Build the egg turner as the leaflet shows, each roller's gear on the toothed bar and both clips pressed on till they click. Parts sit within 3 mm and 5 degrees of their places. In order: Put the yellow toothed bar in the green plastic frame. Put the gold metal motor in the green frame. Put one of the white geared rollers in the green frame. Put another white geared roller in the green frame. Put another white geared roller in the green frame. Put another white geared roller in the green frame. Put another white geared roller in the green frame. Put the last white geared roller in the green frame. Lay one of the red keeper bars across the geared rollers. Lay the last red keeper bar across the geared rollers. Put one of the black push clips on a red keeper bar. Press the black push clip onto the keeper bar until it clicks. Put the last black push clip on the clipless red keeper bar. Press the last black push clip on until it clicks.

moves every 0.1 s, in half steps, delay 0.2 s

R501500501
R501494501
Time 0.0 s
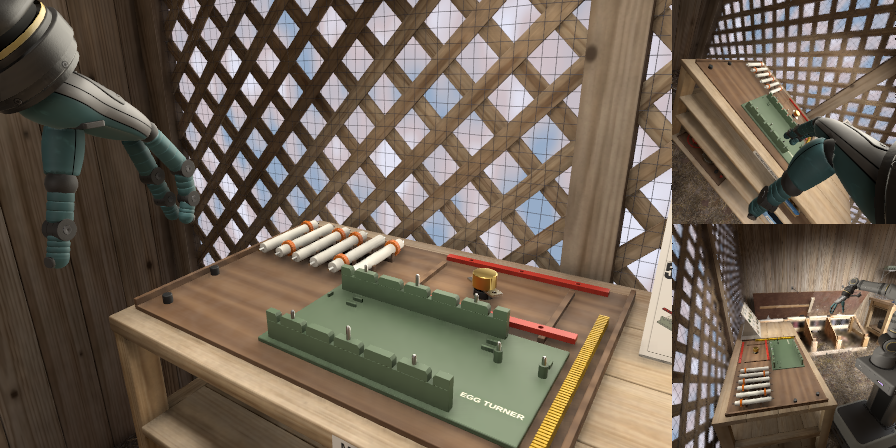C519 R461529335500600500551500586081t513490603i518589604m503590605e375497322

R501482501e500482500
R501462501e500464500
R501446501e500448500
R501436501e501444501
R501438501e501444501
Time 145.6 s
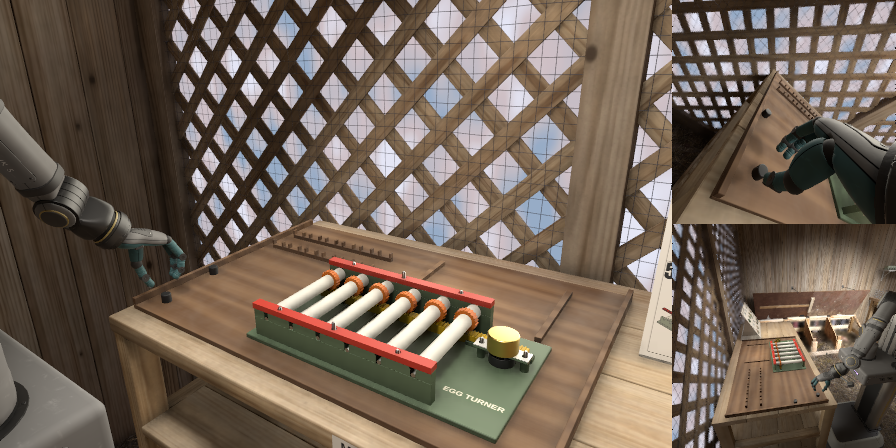C519 R419594456510599508578487561030t513518605i518561605m503561605e384491386

R504504501486432512500
R503516497486438509500
R503524497487452507500
R504524498493470504500
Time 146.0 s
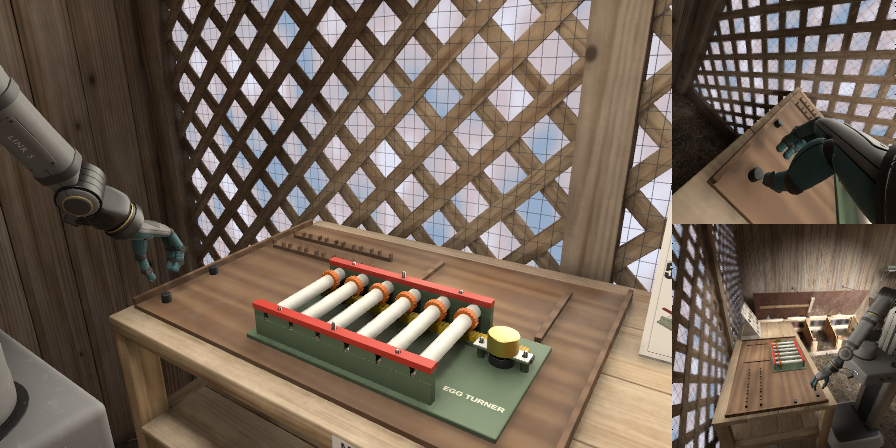C519 R419592457503600504554495584030t513518605i518561605m503561605e390488382

R501520501
hold
R500506500
hold
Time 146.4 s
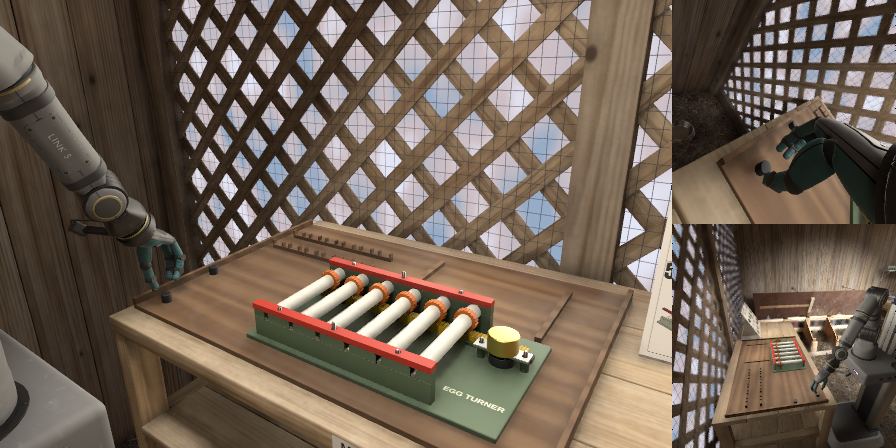C519 R419596456500600500538500592030t513518605i518561605m503561605e401487384

hold
hold
R503502500500512500500
R501506499499522501500
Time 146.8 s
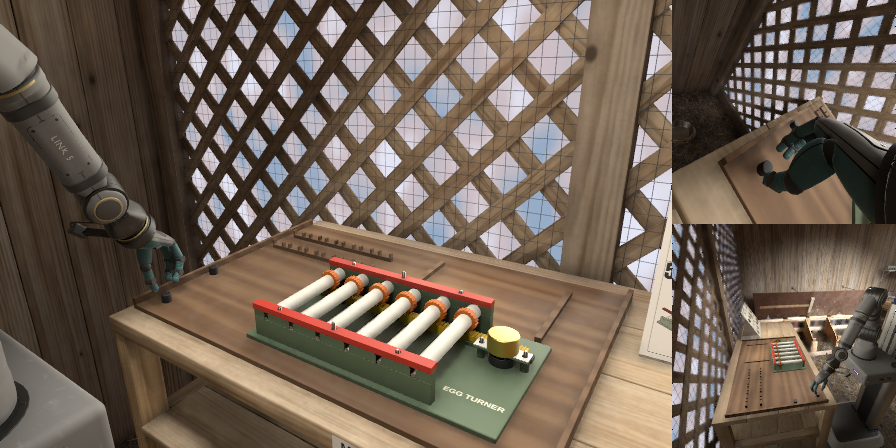C519 R419597456500600500538500592030t513518605i518561605m503561605e402488384

R501508499499532501500
R501508499500536500500e415520516
R501510501501532499500e421524516
R501520501501522499500
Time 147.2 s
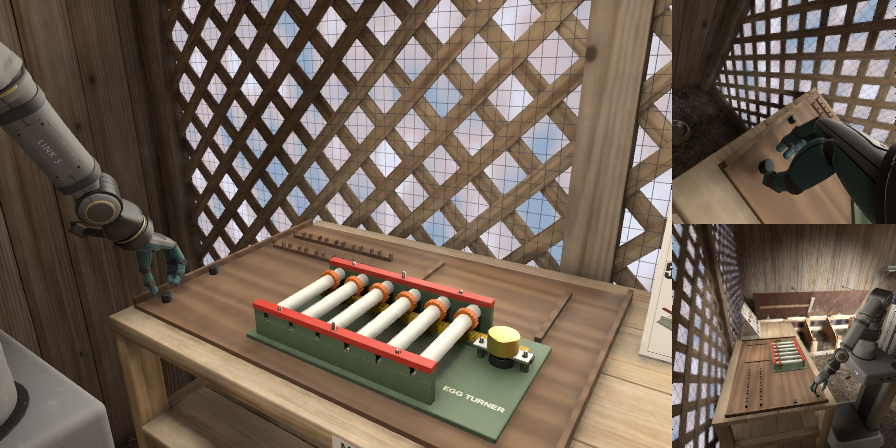C519 R419598456499600499550501587030t513518605i518561605m503561605e396489386

R501524501500514500500t500507500i500495500m500495500
R504524498
R501516499t500507500i500495500m500495500
Rt500506500i500495500m500495500
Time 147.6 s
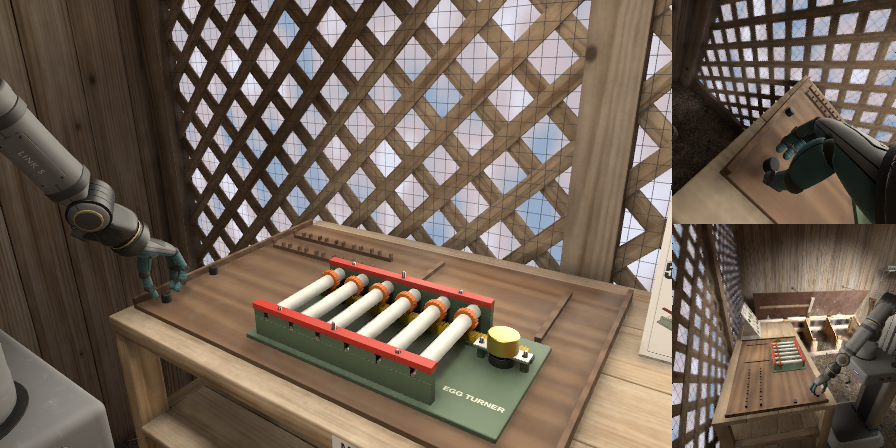C519 R419601456500600500561500580025t513521605i518558605m503559605e386493389

Rt500505500i500495500m500495500
Rt500506500i500495500m500495500
Rt500501500i499500500m500494500
Rt500504498i500498499m500499499
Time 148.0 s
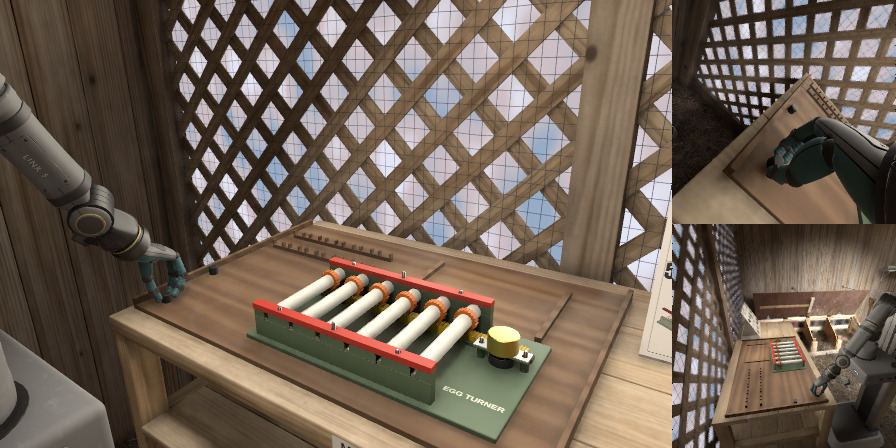C519 R419603456500600500561501579013t513527605i518553606m503553606e387493390

Rt501508497i500495498m501499498
Rm501499499
R503496500
R503478500t500507498
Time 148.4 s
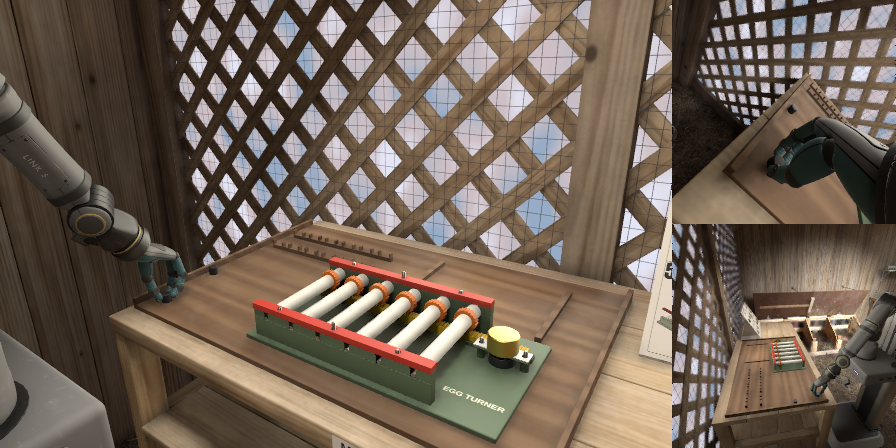C519 R419603456500600500561501579012t513528605i518553605m503552605e387493390

R507456496500502500500i499495499m500497499
R528434480500510500500
R560426458499522499500
R593434434499534499500t501508498
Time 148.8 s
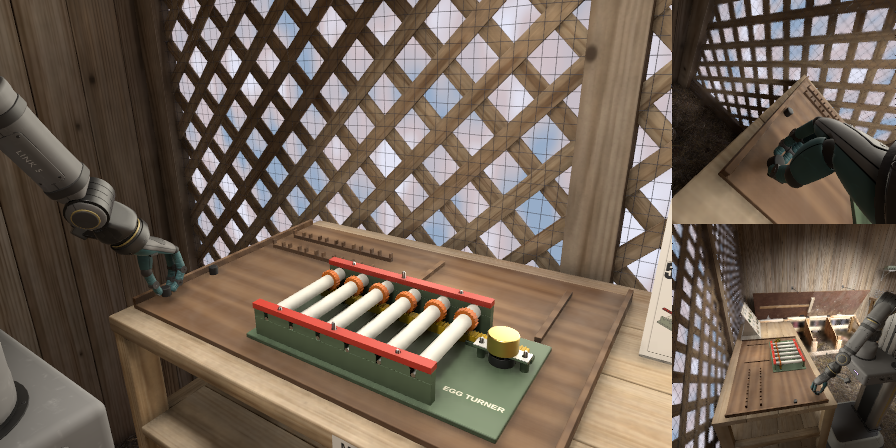C519 R419598456500600500561500579011t512528604i518552605m504552606e387492388

R616448417499544499500
R627462408499550499500t501509497i500494498
R632466405500552497500m500496498
R632468405500552497500
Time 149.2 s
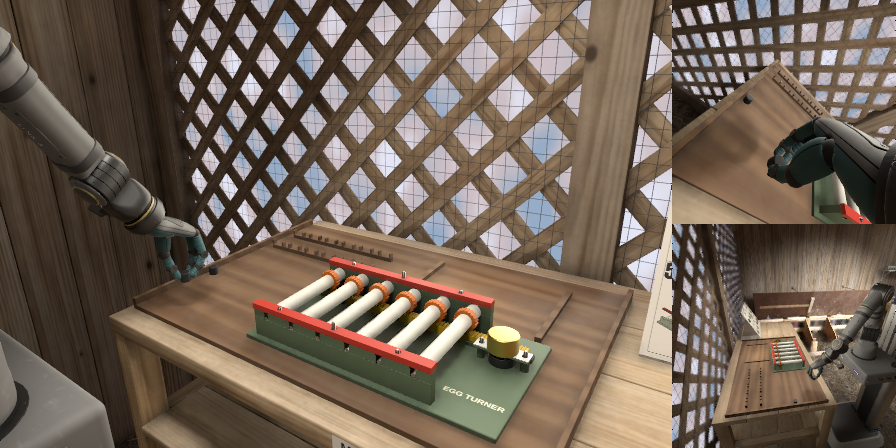C519 R435588445500600500576500565011t513528605i518552606m503552606e398484377

R635468405499552499500t501509498
R634468407499552499500
R634468407497552497500
R632466408497550497500
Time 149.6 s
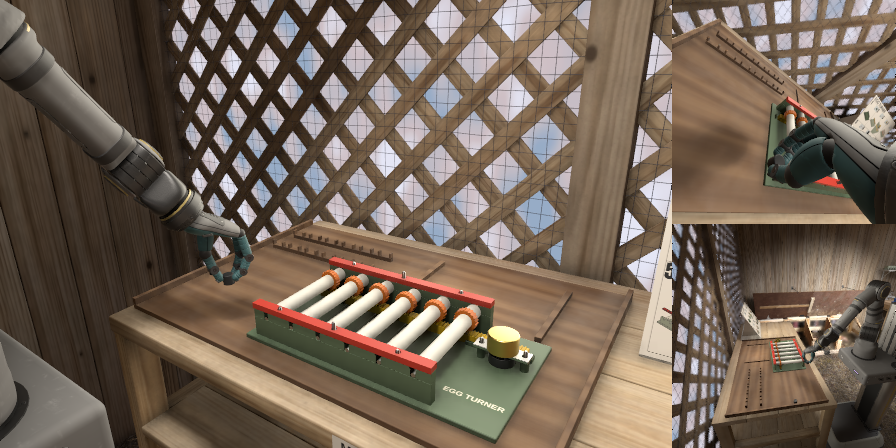C519 R457582429501600500592499539011t512528605i518552605m503551605e403481369

R632466405497550497500e517504508
R631468407499550499500
R625476413500548497500
R599506431500538497500
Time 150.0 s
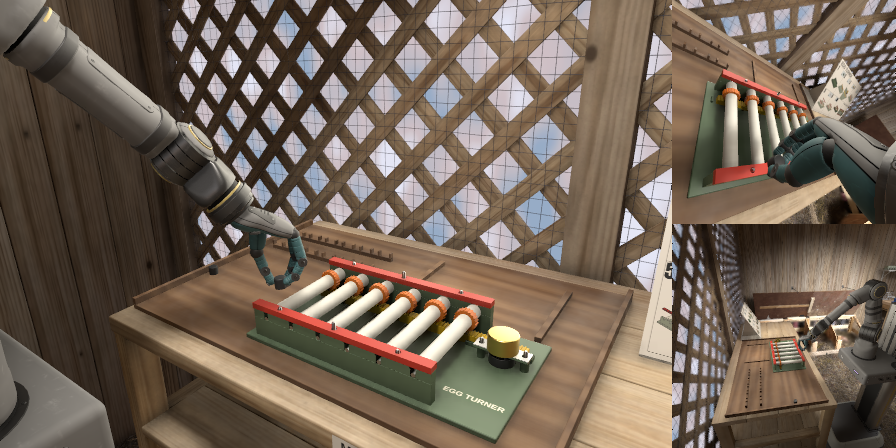C519 R480577414502600498599499510011t512528605i518552605m503551605e407481367

R568534455499526499500
R535546478
R514538491
R504522498
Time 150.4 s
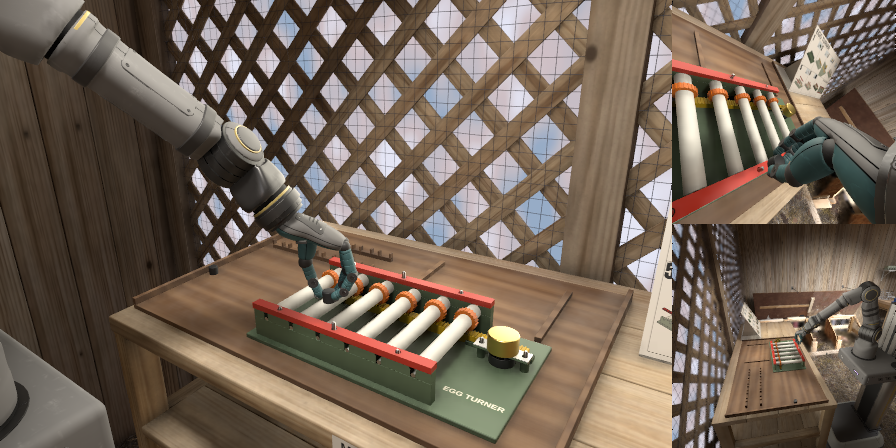C519 R495578402502600497599498489011t512528605i518552605m503551605e412484374

hold
hold
R500500500
hold
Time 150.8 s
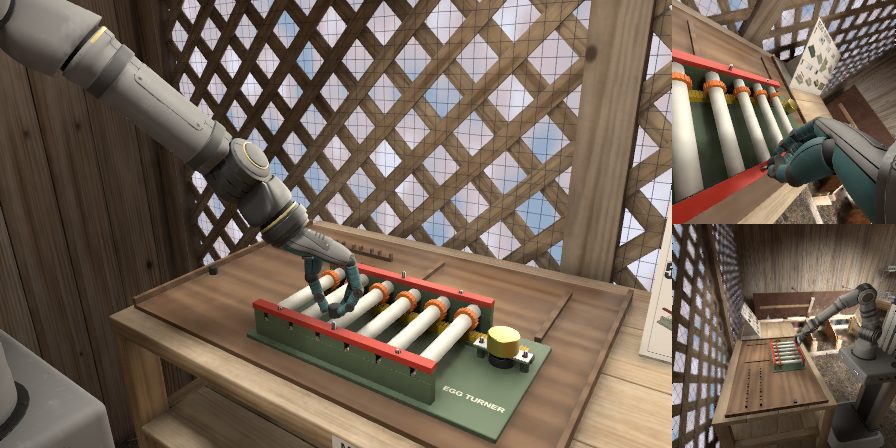C519 R496582402502600497599498488011t512528605i518552605m503551605e414486378

hold
hold
Rt502510497m500498499
R500500500
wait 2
R500508500506502500500
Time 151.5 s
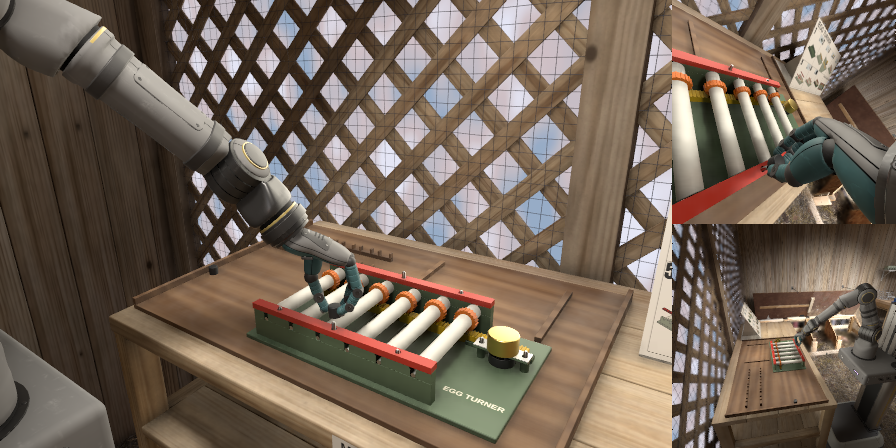C519 R496582402502600497599498488011t513528605i518552605m503551605e414486378

R499516501511502500500
R499522499
R500522500
R500518500
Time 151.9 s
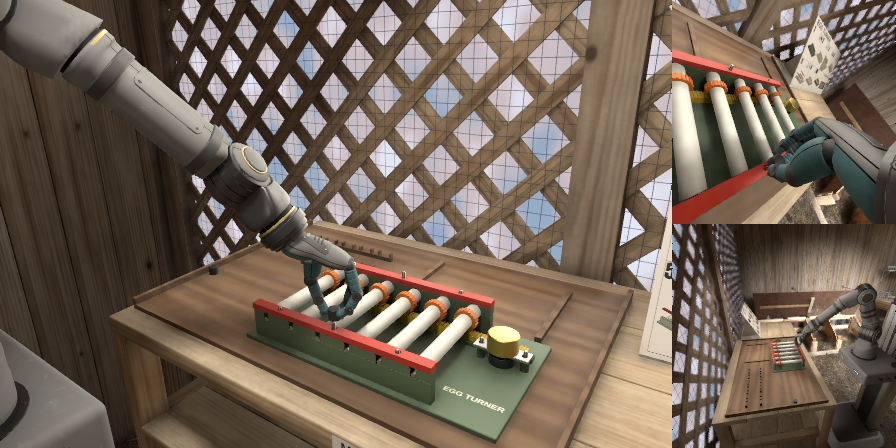C519 R496584402502600501599498487011t513528605i518552605m503552605e414486379

R500512500
hold
hold
hold
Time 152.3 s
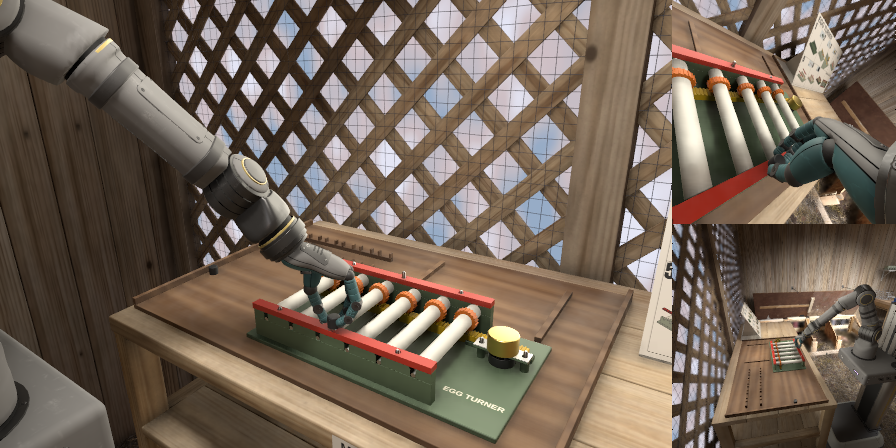C519 R496586402502600502599498487011t513529605i518552605m503551605e414487381

R503502500t501507498i499495499
Rt500502500i500498500m500499500
Rt500499500i500501500m500501500
R501496501t500499500m500502500
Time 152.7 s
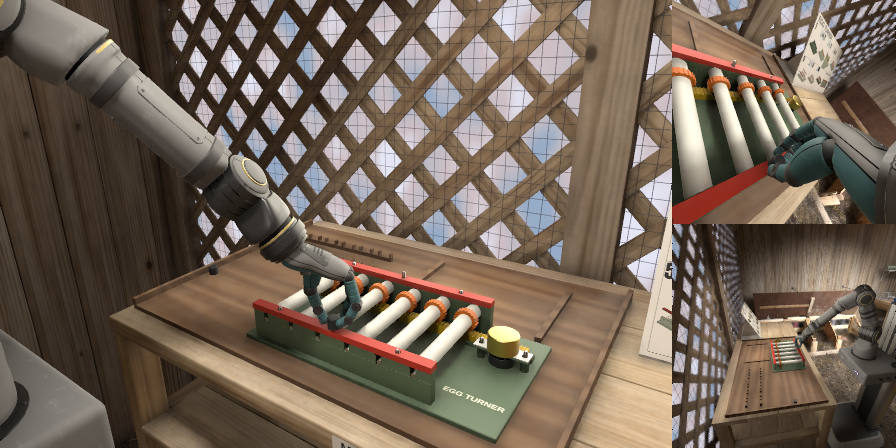C519 R496587402502600502599498487011t513528605i518552606m503552605e414488381

R501486501501500501500t500499500i500502500m500502500
R503476500t500498500i500503500m500503500
R508474497t500497500i500504500m500503500
R513478495t500496500i500502500
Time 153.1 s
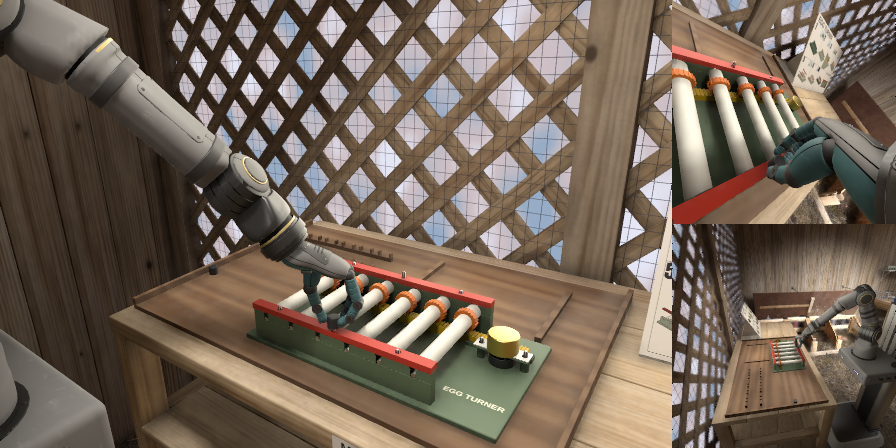C519 R496586402502600502599499487015t513526605i518554606m503554605e415487380

R524488492m500501500
R530496492
R525506494
R516512498
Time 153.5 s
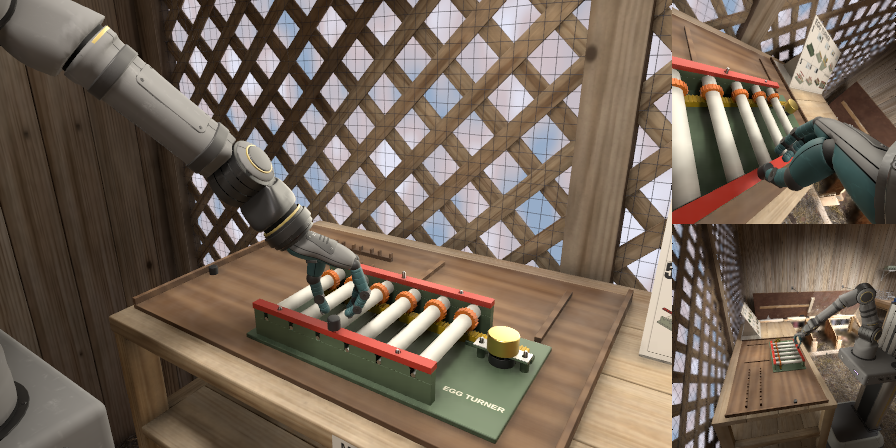C519 R498582401502600503599499487021t513523605i518557606m503556605e415486377

R506516500
R501518499
R501518499
R501522499t500500499
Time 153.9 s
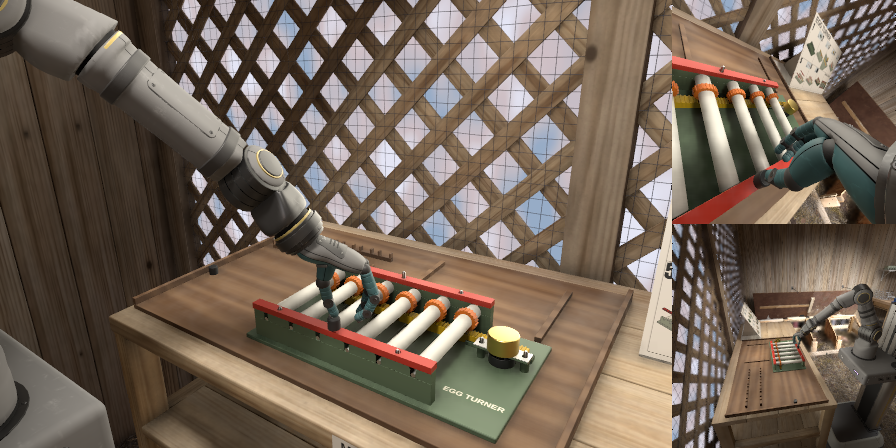C519 R501584401502600503599499487022t513522605i518557606m503556605e418487378

R503524500
R503524500i499499500
R503524500
Rt500500501
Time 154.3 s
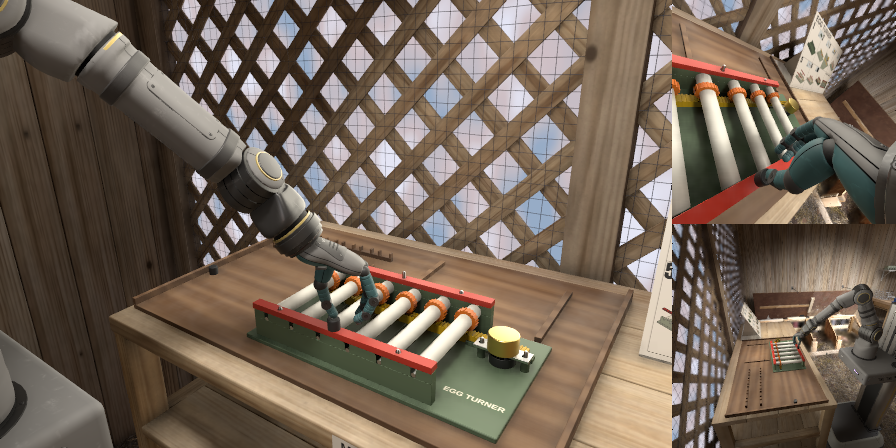C519 R500584401501600503599499487021t513522603i518557606m503556605e418487378

hold
Rt500499502
hold
Rt500499502
R504518498
R504510498t500498502
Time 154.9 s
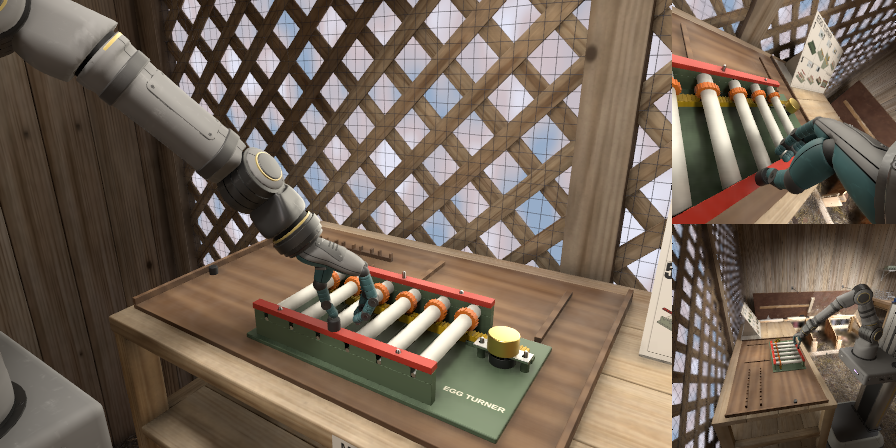C519 R500584401501600504599500487020t513524604i518556606m503556605e419487378

R503500500
R500492500
R490490504
R476494508
R470504508t500500499m501500500
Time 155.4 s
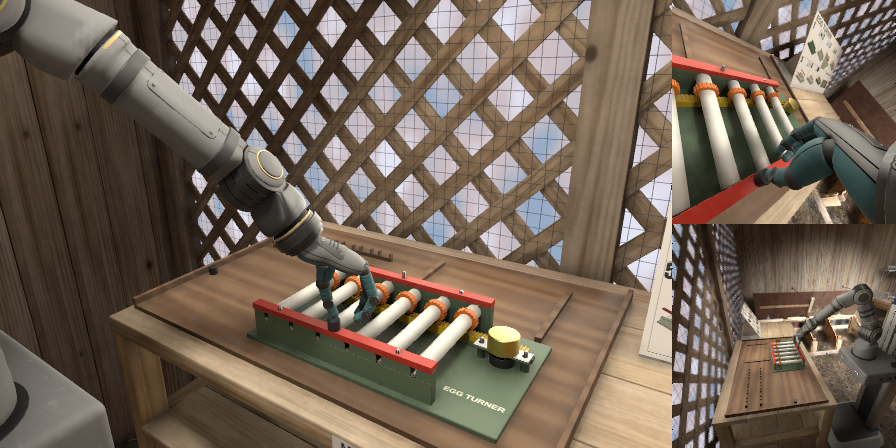C519 R500584401501600503599500487020t513523605i518556606m503556605e418487377

R479520505t500501499
R490526502t500503499i500498500m500498500
R499522501
R501514501m500498500
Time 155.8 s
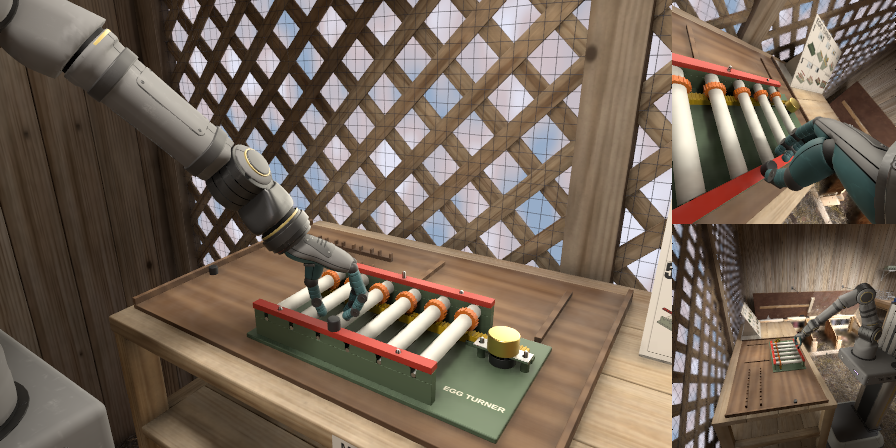C519 R496584402502600503599499487021t513522605i518556606m504556605e415486378

hold
R500502500
hold
R500500500t500505500i500494500m500495500
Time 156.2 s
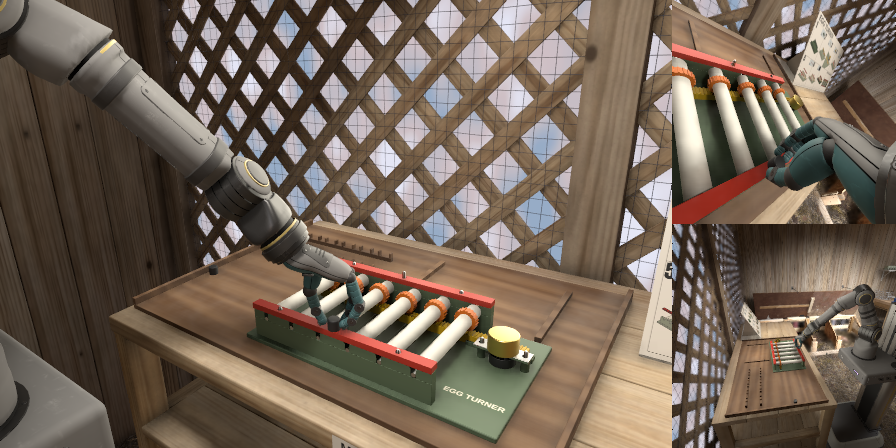C519 R496587402501600503599499487017t513524605i518554606m503554605e416487380

hold
Rt500505500i500497500m500501500
Rt500501499i500498499m500500499
R500498500
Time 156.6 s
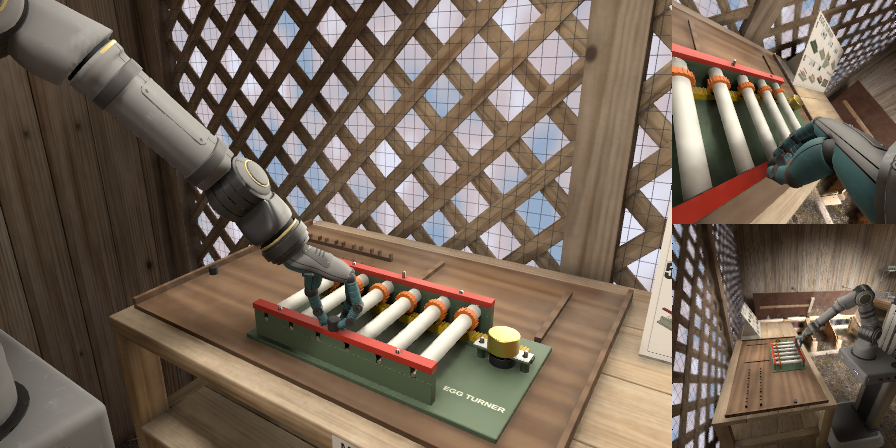C519 R496587402502600503599499487013t513527605i518551606m503553605e416487380

R500496500
R500492500
R500490500m500499500
R500490500
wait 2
